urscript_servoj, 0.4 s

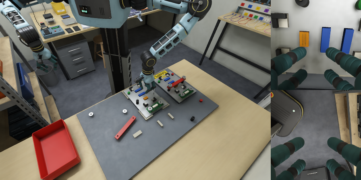R joints 64 72 -89 131 71 -82 113, 324 -257 193, -7 -5 -100, 61 -79 0, 31, tips 19 -23 131, 19 24 131, -19 24 131, -19 -23 131. L joints 66 89 -119 130 -131 53 -71, 244 334 91, 0 1 -100, -60 -80 -1, 26, tips 18 21 131, 19 -21 131, -19 -21 131, -19 21 131. Torso joints 868. Base. Camera 810 428 716, -64 -19 -75, -27 96 -1
servoj([1.1220, 1.2603, -1.5513, 2.2784, 1.2316, -1.4380, 1.9680]) # right
rq_move(185) # right
set_thumb([0.019, -0.023, 0.131]) # right
set_index([0.019, 0.024, 0.131]) # right
set_middle([-0.019, 0.024, 0.131]) # right
set_ring([-0.019, -0.023, 0.131]) # right
servoj([1.1518, 1.5469, -2.0707, 2.2653, -2.2848, 0.9304, -1.2397]) # left
rq_move(196) # left
set_thumb([0.018, 0.021, 0.131]) # left
set_index([0.019, -0.021, 0.131]) # left
set_middle([-0.019, -0.021, 0.131]) # left
set_ring([-0.019, 0.021, 0.131]) # left
set_torso([0.868])
set_base([0.000, 0.000, 0.0000])

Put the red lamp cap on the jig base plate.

servoj([1.1222, 1.2564, -1.5512, 2.2727, 1.2325, -1.4382, 1.9661]) # right
rq_move(184) # right
set_thumb([0.019, -0.024, 0.131]) # right
set_index([0.019, 0.023, 0.131]) # right
set_middle([-0.019, 0.023, 0.131]) # right
servoj([1.2250, 1.9119, -2.0104, 2.1134, -1.9260, 0.9013, -1.6232]) # left
rq_move(194) # left
set_index([0.019, -0.022, 0.131]) # left
